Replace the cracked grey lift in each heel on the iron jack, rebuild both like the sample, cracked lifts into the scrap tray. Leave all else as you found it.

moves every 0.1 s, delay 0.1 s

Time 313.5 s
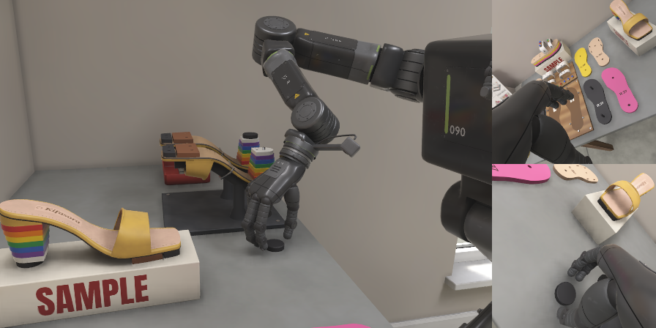C516 R515583420500600500419500441047t515516625i524577626m506578625r490540566l479539560e517498504 L569509346500600500594500533096t515512623i521394624m504394625r487393622l472396602e631501298

R500501501
Rt500503500i500496500m500497500
Rt500505500i500494500m500495500
Rm500495500
Rt500505500i500493500m500495500
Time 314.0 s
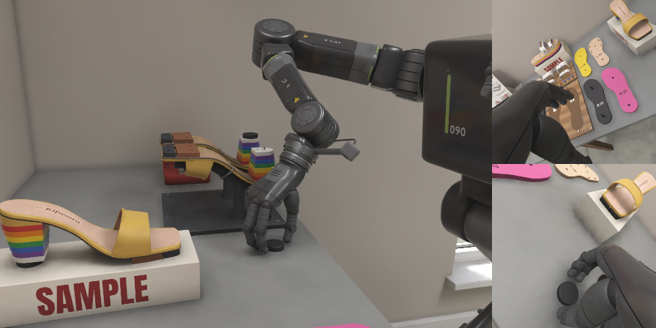C516 R515584420500600500419500441042t515517625i524574626m506574625r490540566l479539560e517499504 L569509346500600500594500533096t515512623i521394624m504394625r487393622l472396602e631501298

Rt500506500i500493500m500495500
Ri500493500m500495500
Rt500506499i500492499m500495500
Rt500507499i500492499m500495500
Rt500502500i500498500m500495500
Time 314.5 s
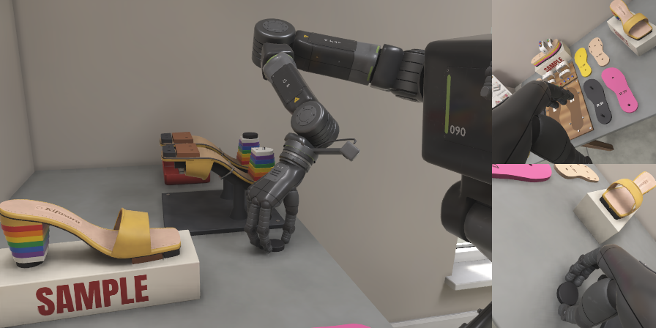C516 R515584420500600500419500441030t515521625i524566626m506567626r490540566l479539560e517499504 L569509346500600500594500533096t515512623i521394624m504394625r487393622l472396602e631501298

R501501501t500505499i499497499m500499499
Rt501507499i499497499m500499499r500500498l500500498
Rr500500497
Rl501500497
Rr500500497
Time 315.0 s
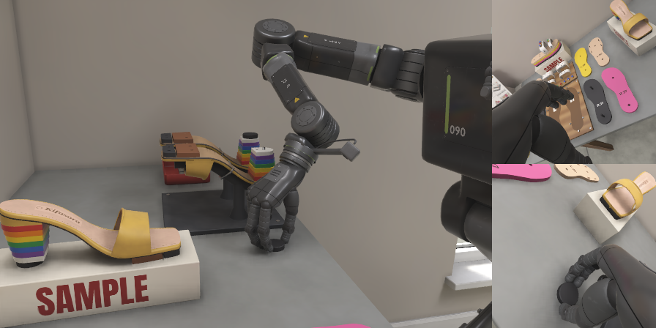C516 R515584420500600500419500441030t514521625i524565626m506566625r490540564l478539558e517499503 L569509346500600500594500533096t515512623i521394624m504394625r487393622l472396602e631501298

Rl500501498
hold
R501496501r499501498l500501498
R501490501500498500500
R500476501500490501500e508478510 Le500500500
R500463502500480500500e515469519
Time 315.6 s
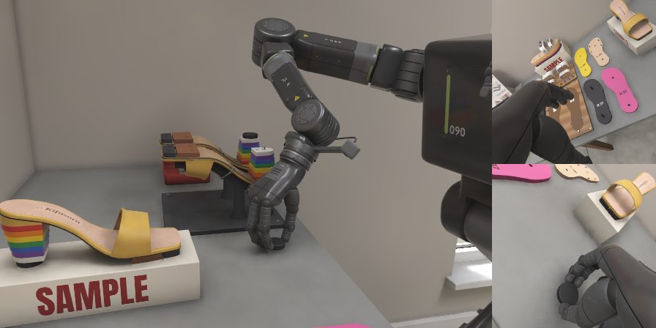C516 R515582420500600500421500439030t515521625i524565626m507566625r490541560l478541554e518496505 L569509346500600500594500533096t515512623i521394624m504394625r487393622l472396602e631501298

R500453502500472500500e519471530
R501450503500468500500e521475530
R500452504500469500500e521474524
R499457504499472500500e516487522
R498460507499473500500e508511524
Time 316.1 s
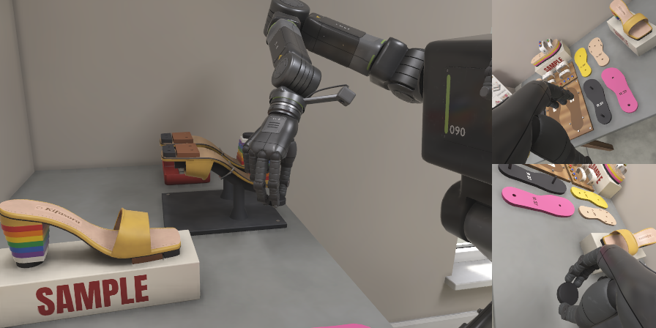C516 R515561421500600500455500411030t515521625i524565626m507566625r490541560l478541554e526484516 L569509346500600500594500533096t515512623i521394624m504394625r487393622l472396602e631501298

R499461515499471500500e505526529
R498463524500469500500e505525525
R497468534500467500500e507523524
R497476543500465499500e508519521
R496487549500465499500
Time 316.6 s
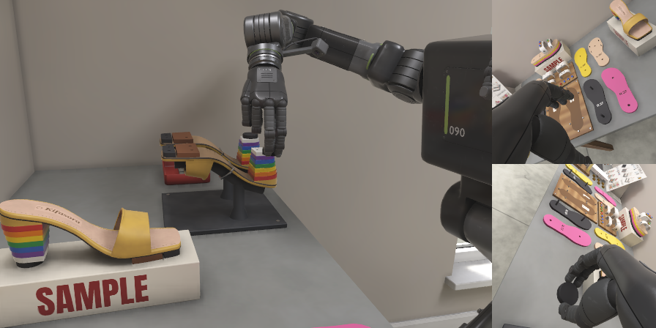C516 R513540432500600499511499401030t515521625i524565626m507566625r490541560l478541554e531494531 L569509346500600500594500533096t515512623i521394624m504394625r487393622l472396602e631501298

R496495549500466499500
R496505542500470500500
R497511531501476500500
R499516517501483499500
R500515507501489499500
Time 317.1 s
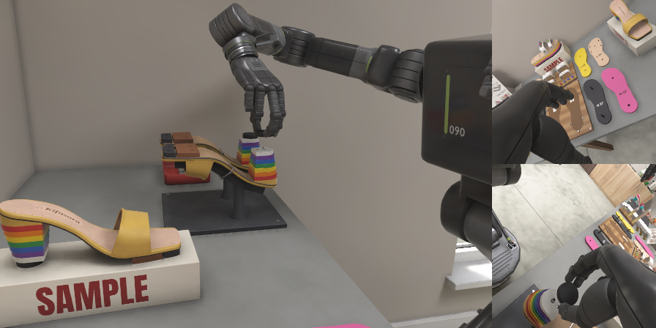C516 R511541452501600497558497419030t515521625i524565626m507566625r490541560l478541554e532502536 L569509346500600500594500533096t515512623i521394624m504394625r487393622l472396602e631501298

R500510501501495500500
hold
R501500501
R501499501
hold
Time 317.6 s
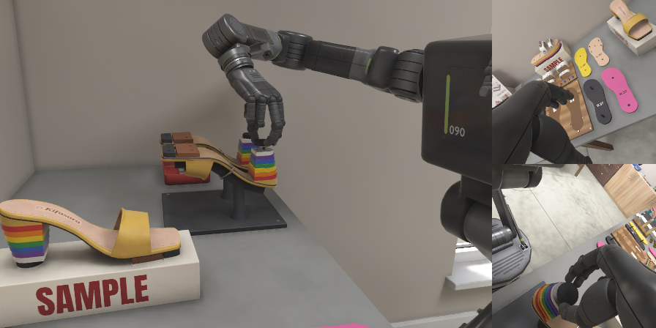C516 R510544453501600498564498423030t515521625i524565626m507566625r490541560l478541554e532502535 L569509346500600500594500533096t515512623i521394624m504394625r487393622l472396602e631501298

hold
R501499500
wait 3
R501500499
R502502498e499496499
R502503498
R501502499
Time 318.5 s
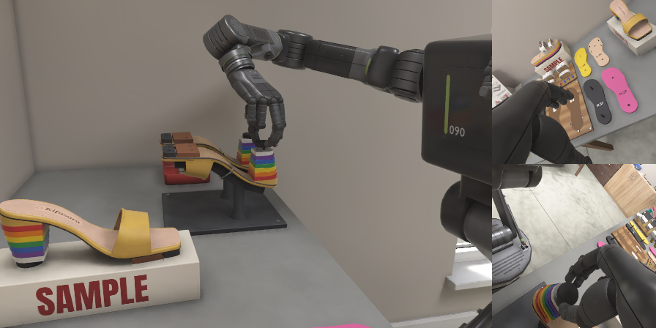C516 R511545452501600498564498423030t515521625i524565626m507566625r490541560l478541554e532501535 L569509346500600500594500533096t515512623i521394624m504394625r487393622l472396602e631501298

R501502500
R501502500
hold
hold
hold
R500501500500514500500t500511498i499494499m500496499
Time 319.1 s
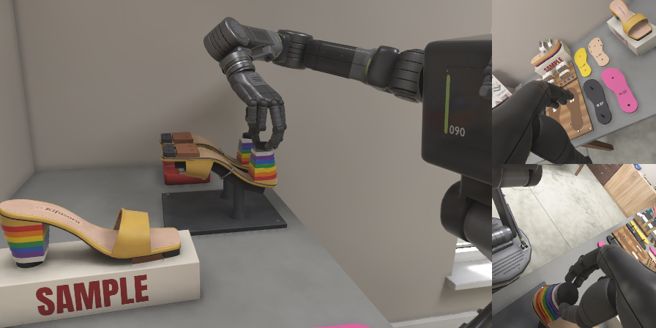C516 R511546452501600498564498423030t515521625i524565626m506566625r490541560l478541554e532502535 L569509346500600500594500533096t515512623i521394624m504394625r487393622l472396602e631501298

R500501500500529500500t501513497i499493498m499495498r500501498l500500498
R500500501500543500500t501514497i499492498m499494498
R499500501500550500500r500501498l500501498e528502527
R499500500499552500500r500501498
R499500500499548500500l500501499
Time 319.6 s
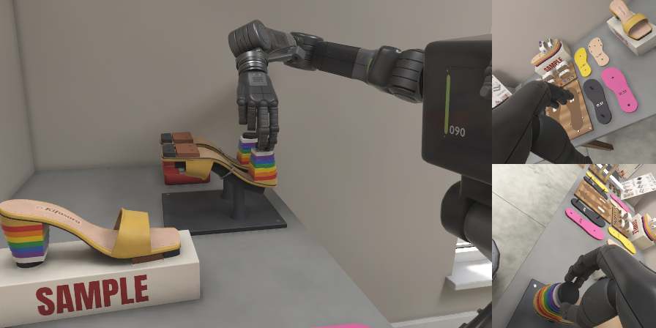C516 R511546452500600498497498400028t514522624i525565626m506565625r490542557l478542552e543503546 L569509346500600500594500533096t515512623i521394624m504394625r487393622l472396602e631501298

R499500501500545500500
R500500501500544500500e507493503
R500500501500544500500
R500500501500544500500
R500500501500546500500
